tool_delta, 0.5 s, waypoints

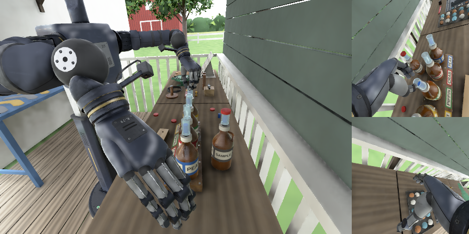R -51 236 192, 0 100 0, 76 0 -65, 96, tips 15 -26 115, 21 120 115, 4 120 116, -13 121 113, -28 116 93. L 45 245 737, -4 100 -7, -55 4 83, 21, tips 15 -28 124, 24 -65 126, 6 -64 125, -10 -40 66, -21 -39 59. Base. Camera 583, -3 48 88, 100 6 0

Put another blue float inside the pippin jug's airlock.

R500500500t500500500i500500500r500500500l500501499 L500500497500500500499t500499500i500500500m500500500r500500499l500500500 B500500500
